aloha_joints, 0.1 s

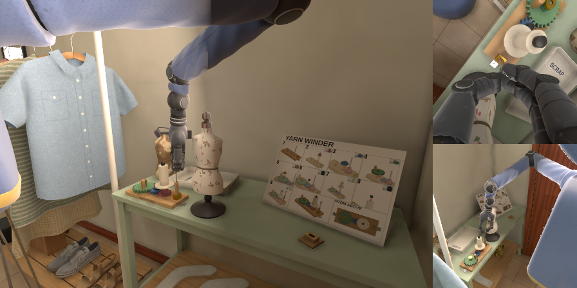R joints 100 27 -111 117 -61 -3 126, 656 2 162, 6 18 -98, 60 78 18, 0, tips 0 -3 175, 15 4 176, -15 6 177. Torso joints 767. Base. Camera 130 -736 469, 69 69 -24, 70 -71 -1
[1.752, 0.473, -1.940, 2.041, -1.066, -0.045, 2.193, 0.00, 0.000, -0.003, 0.175, 0.015, 0.004, 0.176, -0.015, 0.006, 0.177, 0.767, 0.000, 0.000, 0.000]

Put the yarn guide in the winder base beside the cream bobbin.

[1.755, 0.442, -1.941, 2.009, -1.090, -0.010, 2.198, 0.00, 0.000, 0.007, 0.169, 0.015, -0.001, 0.174, -0.015, -0.003, 0.173, 0.767, 0.000, 0.000, 0.000]
